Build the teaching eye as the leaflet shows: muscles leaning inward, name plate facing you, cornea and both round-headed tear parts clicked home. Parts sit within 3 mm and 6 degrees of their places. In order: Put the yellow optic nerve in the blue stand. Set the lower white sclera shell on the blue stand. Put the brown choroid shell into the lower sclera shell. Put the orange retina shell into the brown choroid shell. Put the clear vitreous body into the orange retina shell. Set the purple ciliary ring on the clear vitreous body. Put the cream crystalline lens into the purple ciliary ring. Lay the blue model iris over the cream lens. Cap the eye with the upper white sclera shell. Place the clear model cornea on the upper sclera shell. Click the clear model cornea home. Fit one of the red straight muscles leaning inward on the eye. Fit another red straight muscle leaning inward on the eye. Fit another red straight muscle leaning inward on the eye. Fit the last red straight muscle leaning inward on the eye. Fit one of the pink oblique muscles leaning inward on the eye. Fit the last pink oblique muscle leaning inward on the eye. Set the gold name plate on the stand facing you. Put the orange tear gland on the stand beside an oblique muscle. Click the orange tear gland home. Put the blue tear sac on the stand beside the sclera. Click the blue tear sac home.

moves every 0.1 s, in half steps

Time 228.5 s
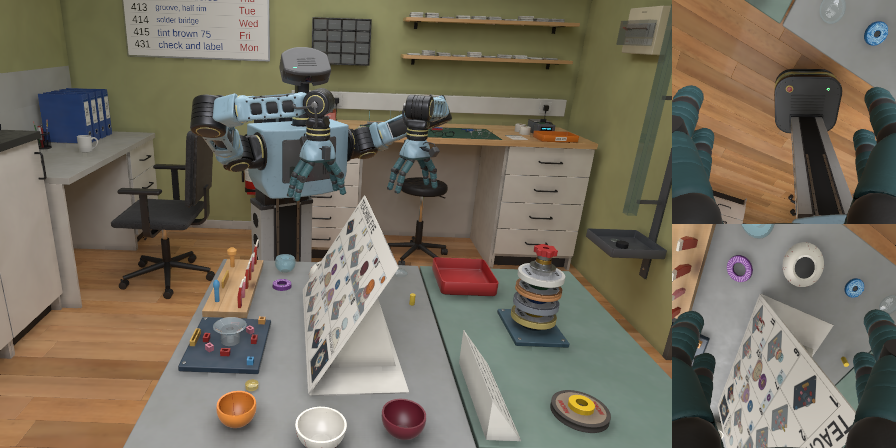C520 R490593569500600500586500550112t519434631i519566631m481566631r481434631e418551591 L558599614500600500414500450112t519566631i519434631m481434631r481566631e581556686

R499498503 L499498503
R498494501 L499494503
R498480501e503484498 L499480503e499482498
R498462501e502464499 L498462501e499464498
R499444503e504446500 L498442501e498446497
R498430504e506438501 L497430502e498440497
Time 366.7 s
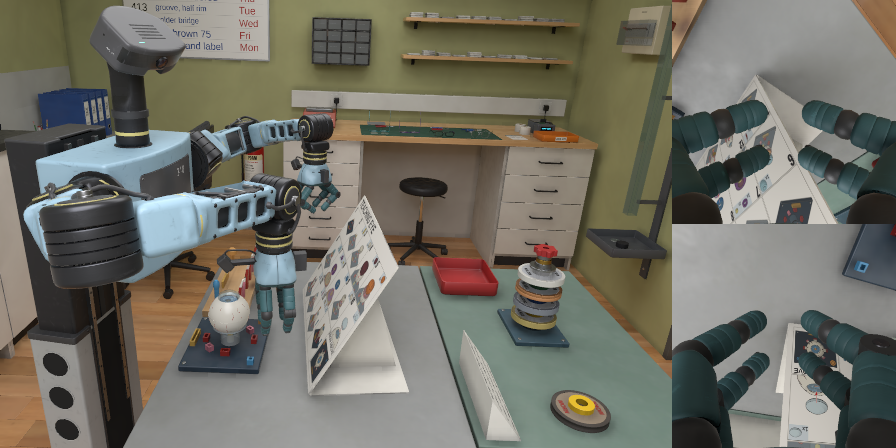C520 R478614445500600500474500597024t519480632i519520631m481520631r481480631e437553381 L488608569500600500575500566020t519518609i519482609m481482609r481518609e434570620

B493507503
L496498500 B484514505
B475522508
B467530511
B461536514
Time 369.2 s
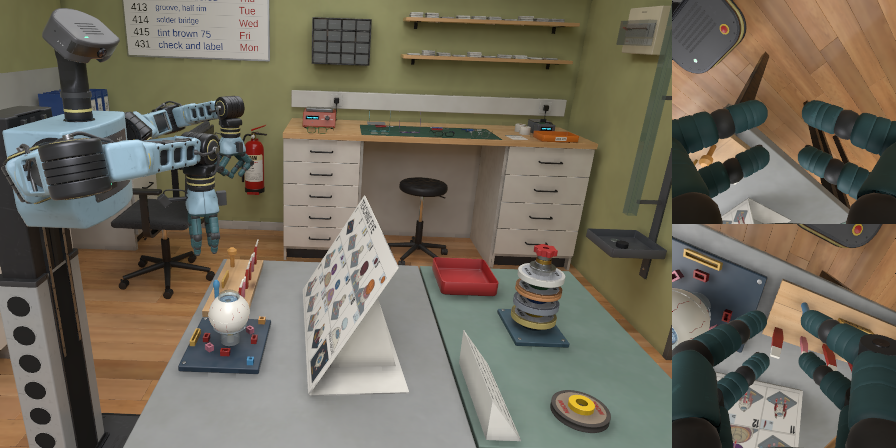C520 R429612522500600500462500592024t519480632i519520631m481520631r481480631e398552451 L421607643500600500565500576020t519518609i519482609m481482609r481518609e360570686

R519488603500514500500
R523508639500522500500e583482618
R526526663502528499500e585488645
R526538675502532499500e579498661
R526546679502534499500e566512671
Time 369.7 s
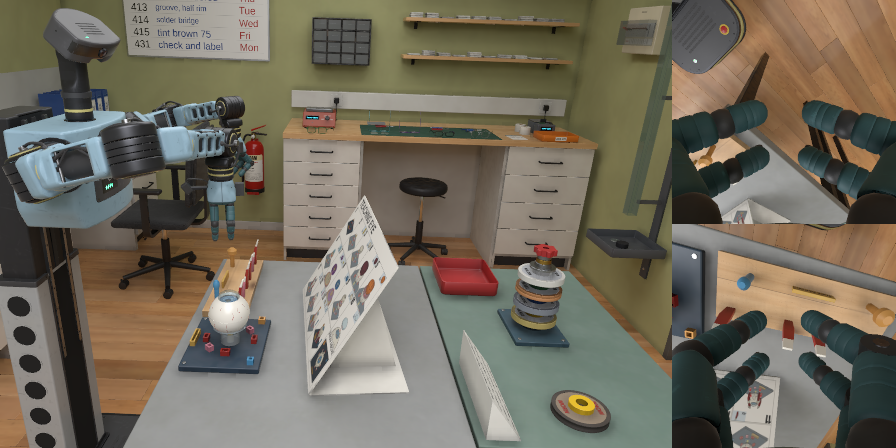C520 R435615549499600499477501597024t519480632i519520631m481520631r481480631e413549473 L421608644500600501565500576020t519518609i519482609m481482609r481518609e360570686

R526548679502534499500e550524676
R525550677502534496500e533534675
R523552662502528496500e517540664
R519552644502524496500e503544649
R515548608503516498500e495540614
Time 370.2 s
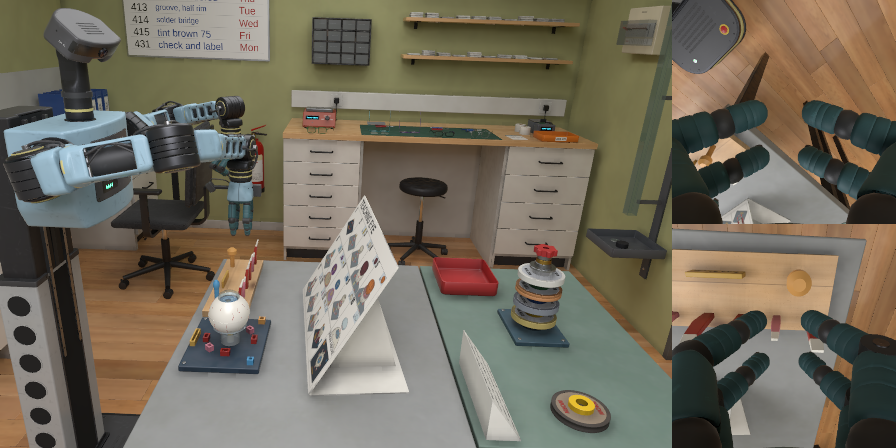C520 R439623578499600498495501600024t519480632i519520631m481520631r481480631e420555506 L421608644500600500565500576020t519518609i519482609m481482609r481518609e360570686

R509542575503512498500
R505528542
hold
R500506504
hold
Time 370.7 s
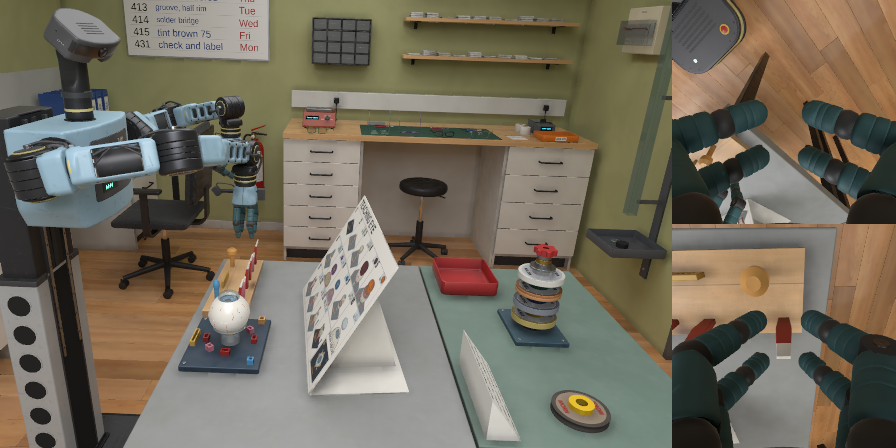C520 R441629588499600500500500600024t519480632i519520631m481520631r481480631e419559516 L421608643500600500565500576020t519518609i519482609m481482609r481518609e360569686

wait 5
R500498496
hold
hold
hold
R503516498
R508532497501498497500
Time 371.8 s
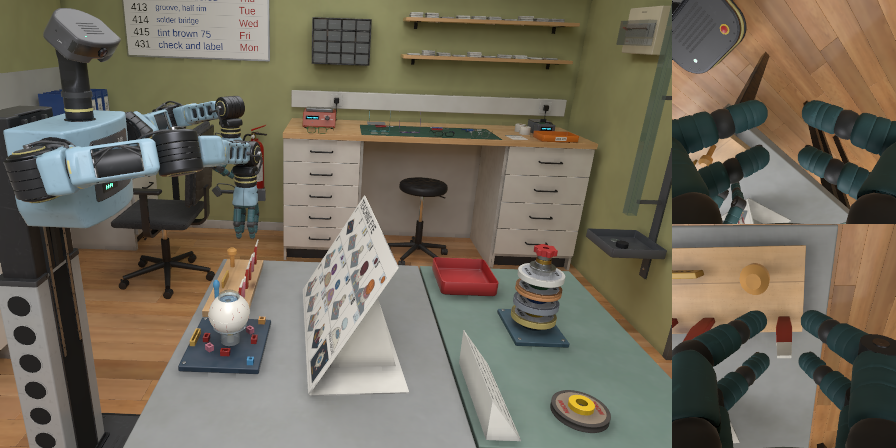C520 R441630588500600500500500600024t519480632i519520631m481520631r481480631e419559516 L421608644500600500565500576020t519518609i519482609m481482609r481518609e360570686

R508548497
R505554497
R501548497
R498540497
R498524497
